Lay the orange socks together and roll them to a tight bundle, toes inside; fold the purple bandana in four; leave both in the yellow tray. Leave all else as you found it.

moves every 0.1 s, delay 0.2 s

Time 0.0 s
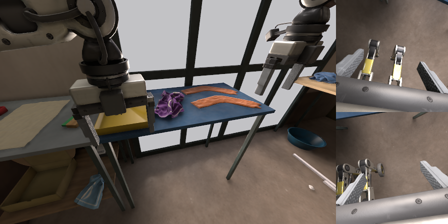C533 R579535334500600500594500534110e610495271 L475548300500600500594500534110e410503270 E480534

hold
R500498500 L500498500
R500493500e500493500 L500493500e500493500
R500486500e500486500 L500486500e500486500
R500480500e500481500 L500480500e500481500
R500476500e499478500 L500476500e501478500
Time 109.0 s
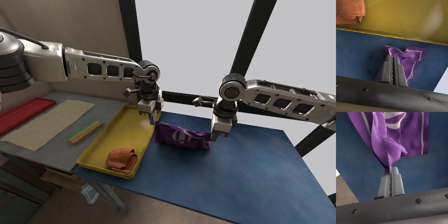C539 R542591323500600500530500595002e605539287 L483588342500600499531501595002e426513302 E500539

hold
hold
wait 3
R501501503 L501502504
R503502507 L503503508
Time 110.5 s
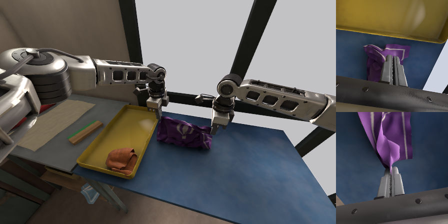C539 R547597336500600500530500595002e602540289 L489595358501600504530496595002e439523306 E500539

R506523513 L506525514
R504522511 L504524511502500499500
R503520508 L504522508
R502516506 L503518507
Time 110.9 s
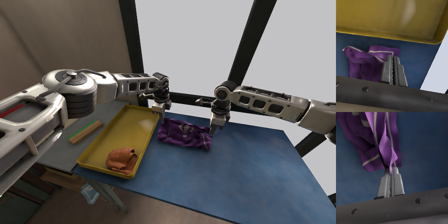C539 R551607344500600500530500595002e598545291 L492607367502600508530492595002e450535306 E500539

R502511503 L502513505501500500500
R501507502 L501508502
L500503501501500500500
R500501500 L500501501
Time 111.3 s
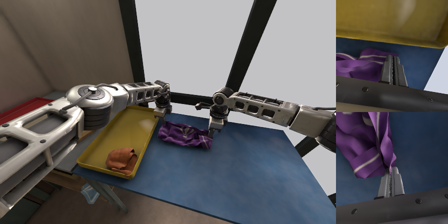C539 R551613346500600500530500595002e597547291 L493614369502600509530491595002e455540305 E500539

hold
hold
hold
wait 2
R501500501
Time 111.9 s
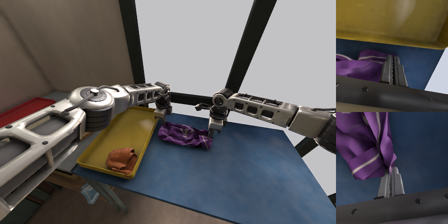C539 R551614347500600500530500595002e596548291 L493615369502599510530490595002e455540305 E500539

R501501501 L500501501
R501502502 L501502502
R501503502500500500510 L501503503500500500508
R501502502500500500508 L501502503
R501501503500500500508 L501501503500500500510
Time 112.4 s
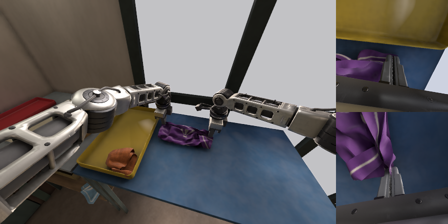C539 R552615347500600500530500595010e596548292 L493615370502599510530490595008e458542304 E500539

R501496503 L500496502
R501489502 L500489501
R501480500500501500500 L500480500500499500500
R500476499500504500504 L500475498500497500500
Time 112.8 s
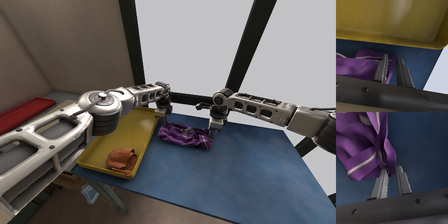C539 R552613348500600500530500595018e596547292 L494613371502599510530490595018e459541304 E500539

R499477498500510500500 L498475496499490500500
R498481497500516500507e503490500 L498480494498482499509
R498487495500524500500e503491500 L498488492498473499500
R497493493500531500508e503496499 L497493490498466499509
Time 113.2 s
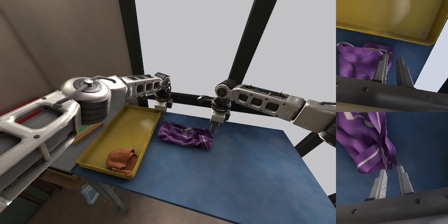C539 R552604348500600500543500590029e598543292 L493604370502600509516491598024e454534306 E500539

R496497492500535500500 L497496489498462498500e492488501
R496497492500536500507 L498497490498461498506
R497497491500536500500 L497498489498461499500
R497498491499536500508 L498497489497460499506
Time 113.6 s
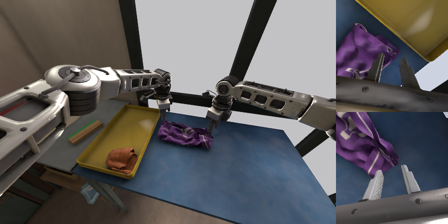C539 R550600344500600500581500558044e599542291 L492601365500600506462494592039e450528306 E500539

R497498492499536500500 L498497489497460498500
R496497492500535500507 L497498489498461498506
R497498492500532500500 L498498490498465499500
R497498493500528500500 L499497492498470499500
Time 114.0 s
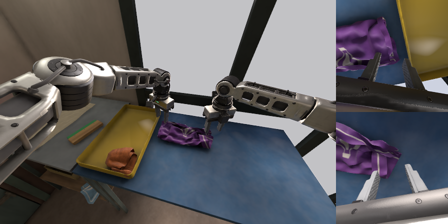C539 R549599341500600500600500509059e600543290 L491600360499600502417498556051e447525306 E500539

R498499496500520500500e501498499 L499499495499479499500
R499499498500512500500 L499499497499487500500
L500499499499494500500
L501500499500498500500
